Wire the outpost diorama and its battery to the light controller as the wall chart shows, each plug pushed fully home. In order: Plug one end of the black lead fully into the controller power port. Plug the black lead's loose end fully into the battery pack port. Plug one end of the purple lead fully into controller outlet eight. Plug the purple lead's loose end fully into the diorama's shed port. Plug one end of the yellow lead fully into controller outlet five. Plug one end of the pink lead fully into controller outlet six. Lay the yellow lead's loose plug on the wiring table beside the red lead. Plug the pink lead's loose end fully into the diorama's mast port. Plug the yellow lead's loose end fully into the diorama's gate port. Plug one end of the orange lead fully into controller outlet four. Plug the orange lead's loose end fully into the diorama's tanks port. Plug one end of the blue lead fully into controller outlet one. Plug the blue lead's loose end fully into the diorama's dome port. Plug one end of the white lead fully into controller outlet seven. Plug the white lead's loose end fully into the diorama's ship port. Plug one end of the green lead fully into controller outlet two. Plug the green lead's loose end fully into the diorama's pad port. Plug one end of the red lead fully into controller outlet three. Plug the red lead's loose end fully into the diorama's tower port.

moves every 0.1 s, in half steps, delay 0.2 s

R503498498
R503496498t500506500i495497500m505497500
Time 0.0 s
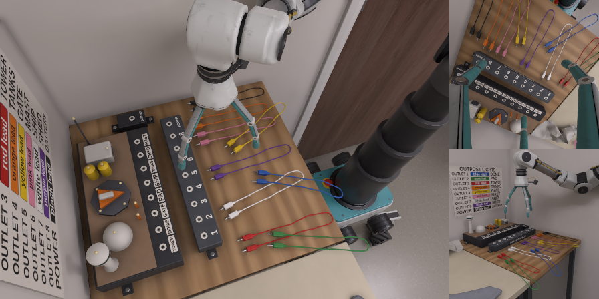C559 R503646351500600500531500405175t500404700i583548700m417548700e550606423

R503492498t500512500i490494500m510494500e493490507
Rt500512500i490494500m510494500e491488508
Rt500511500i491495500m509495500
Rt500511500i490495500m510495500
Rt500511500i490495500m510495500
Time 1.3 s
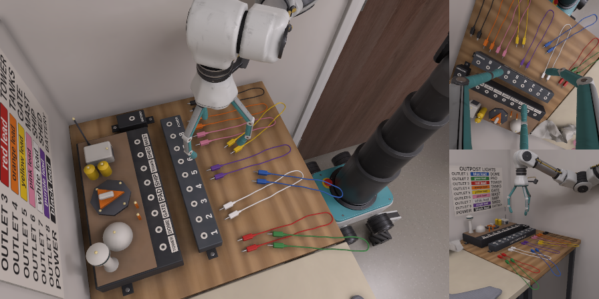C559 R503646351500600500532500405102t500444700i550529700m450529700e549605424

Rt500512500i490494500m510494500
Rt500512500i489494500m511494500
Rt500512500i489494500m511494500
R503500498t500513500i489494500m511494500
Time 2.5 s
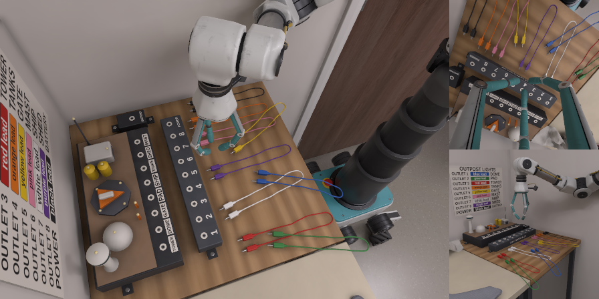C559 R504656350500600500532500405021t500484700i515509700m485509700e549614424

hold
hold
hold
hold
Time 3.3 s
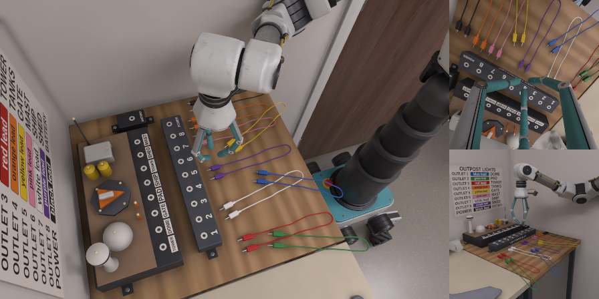C559 R504662350500600500532500405020t500484699i514508700m486508700e548621424

B497546499
B496555500
B495560500
B495562499
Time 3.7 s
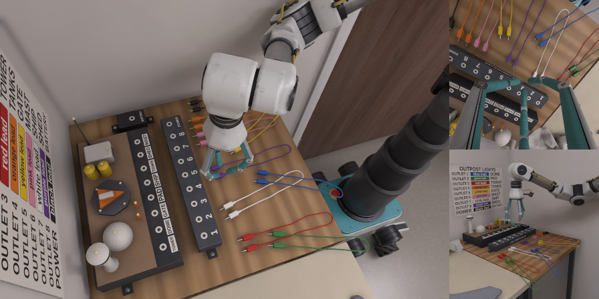C559 R510662335500600499532499405020t500484699i514508700m486508700e554621410

B495563499
B495561499
B495558499
B496552499
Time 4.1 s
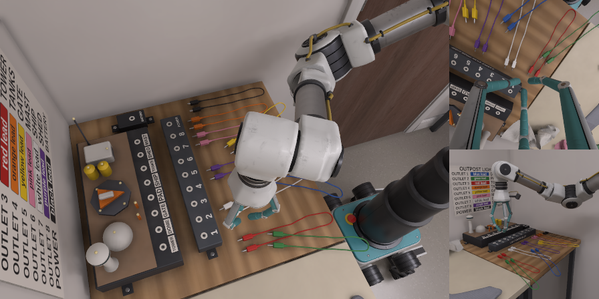C559 R521662308500600500531500405020t500484699i514508700m486508700e565621385

B496544500
B497534500
B498523500
B499511500
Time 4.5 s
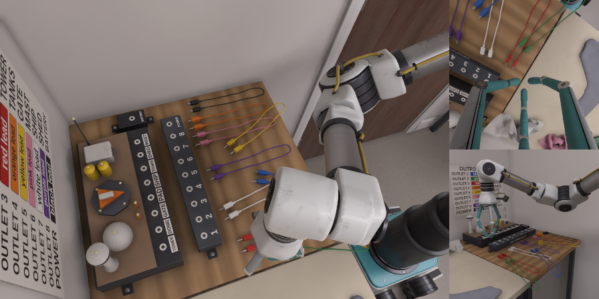C559 R530662289500600500531500405020t500484699i514508700m486508700e574621365

hold
hold
hold
hold
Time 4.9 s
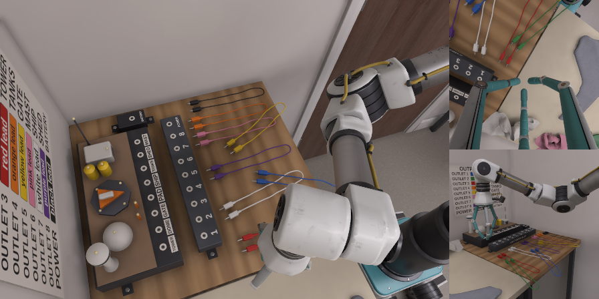C559 R531662285500600500531500405020t500484699i514508700m486508700e576621360

hold
R503498498 B500500500
R503498501501502502500e492490513
R499498513499508503500e487484528
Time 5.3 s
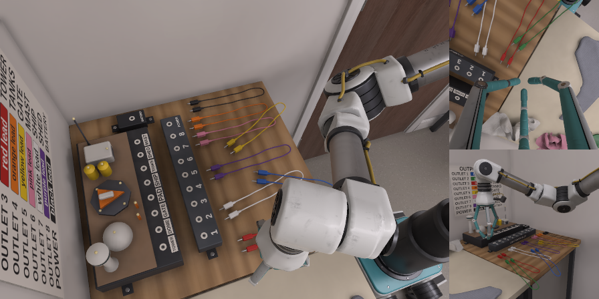C559 R531662286500600500531500405020t500484699i514508700m486508700e576621360

R494496528498520504500e484478549
R487498557498538508500e484474580
R480496583496556512500e486466613
R474498613492574517500e493458644
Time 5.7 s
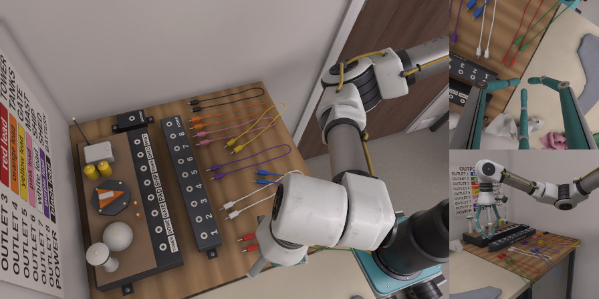C559 R530662289498600500524500403020t500484699i514508700m486508700e575619364

R470498633488586518500e513470653
R467500645483594518500e535492647
R466500648479598519500
R464498649477600520500
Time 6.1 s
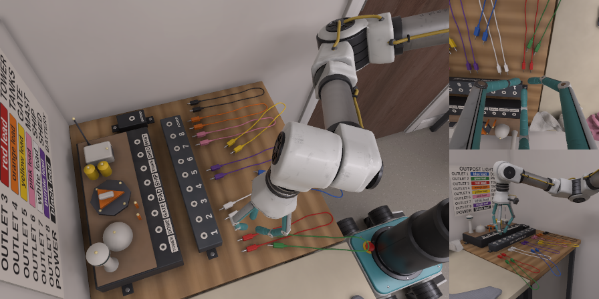C559 R524662310487599498477495403020t500484699i514508700m486508700e573613387

R463498650473598520500
R463498650470598520500
R463498650467596519500
R463498650462594518500e590500603
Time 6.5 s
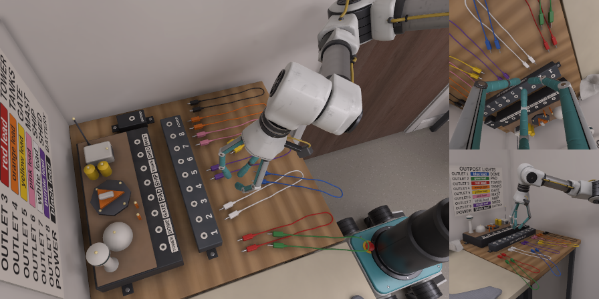C559 R516662337473596495427476436020t500484699i514508700m486508700e584615411

R463498650459592518500
R464500651456592517500
R465498650453590517500
R464500649449588517500
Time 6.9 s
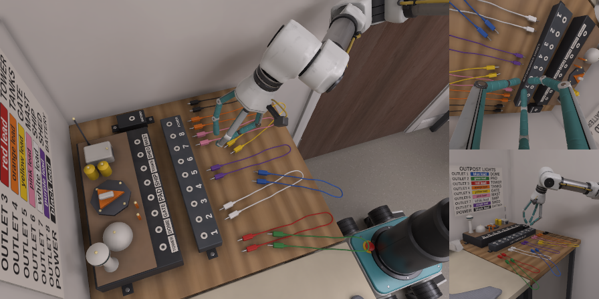C559 R508662364459591492409458494020t500484699i514508700m486508700e600615430

R464500644447584518500
R469506634451574516500
R476518619456562513500
R480548585468544509500
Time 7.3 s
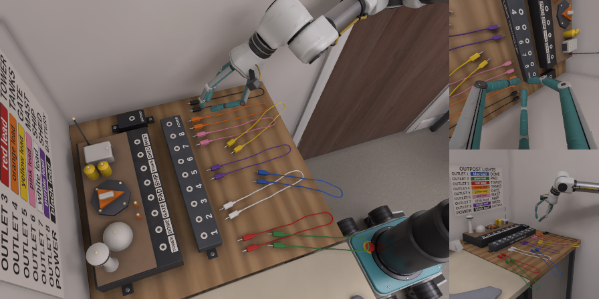C559 R500662390445583491427458554020t500484699i514508700m486508700e616611444

R485576553477530506500
R494596523
R500596507497508502500
R503582498
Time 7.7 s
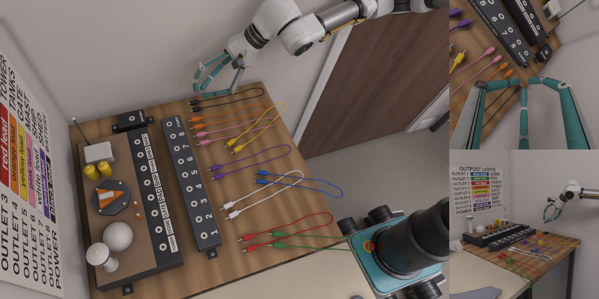C559 R496672406439578489447469579020t500484699i514508700m486508700e626617445

R503556498
R503528498
hold
R503500498
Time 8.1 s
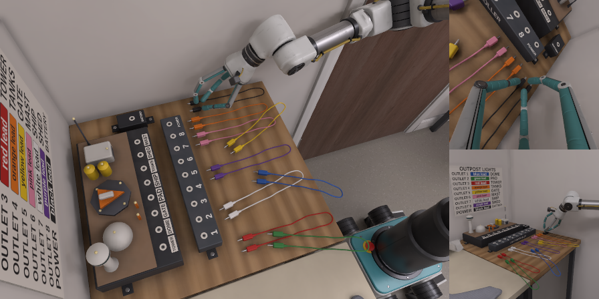C559 R496686406438578490448469580020t500484699i514508700m486508700e628626440

hold
hold
Re501510494
Re508536473
Re511560452
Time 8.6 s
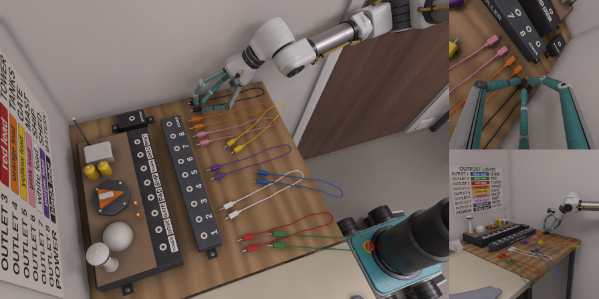C559 R496687406438578491448469580020t500484699i514508700m486508700e629626439

Re512572435
Re508572425
Re503568418
Re500564413
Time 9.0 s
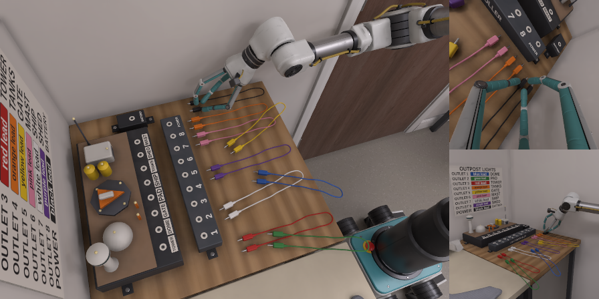C559 R496686406438578490448469580020t500484699i514508700m486508700e630635432

Re495558410
Re490552406
R502496499e483546403
Re482534416
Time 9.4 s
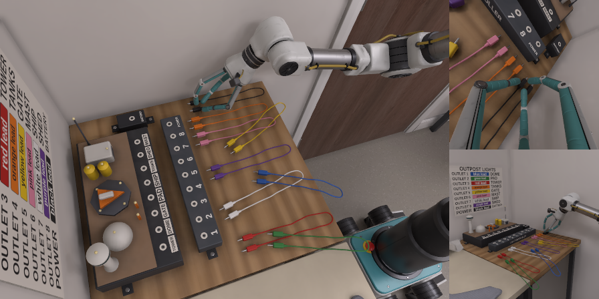C559 R496686406438578490448469580020t500484699i514508700m486508700e631647417

hold
hold
R503498501
hold
